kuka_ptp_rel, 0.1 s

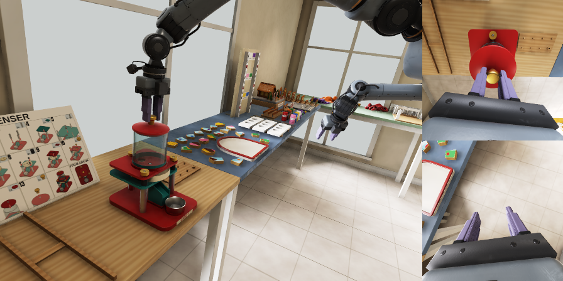R joints 53 -1 -86 74 -61 -68 -38, 486 95 198, 55 -3 -84, 1 -100 4, 57. L joints 21 107 -83 65 -36 36 -60, 99 837 308, -1 2 -100, 77 -64 -1, 28. Torso joints 766. Base. Camera -699 675 550, 94 -4 -35, 1 -99 12

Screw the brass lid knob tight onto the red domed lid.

L: PTP_REL {A1 -1.67, A2 0.25, A3 0.33, A4 0.48, A5 1.86, A6 0.31, A7 -4.87}
L: GRIP(12.1)
